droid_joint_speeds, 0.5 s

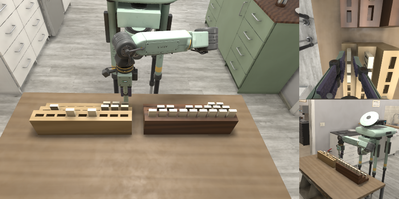R joints -63 113 64 127 56 96 19, 545 -51 111, 0 1 -100, 100 0 0, 18. Torso joints 572. Base. Camera 1135 -19 742, -67 8 -74, 4 100 7

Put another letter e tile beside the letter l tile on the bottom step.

[0.02, -0.02, 0.06, 0.04, 0.04, -0.05, -0.03, 0.85, 0.000, 0.000, 0.000, 0.000]
